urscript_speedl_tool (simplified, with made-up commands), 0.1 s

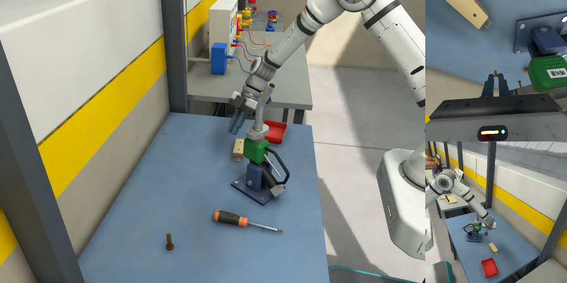R 70 585 963, -43 83 -36, 64 1 -77, 10. Base. Camera 744, 0 55 84, 100 0 0

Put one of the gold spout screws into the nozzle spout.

speedl(in_tool([-0.027, 0.122, -0.181, -0.26, -0.93, -0.26]), a=5)
rq_move(239)
set_base([0.000, 0.000, 0.00])
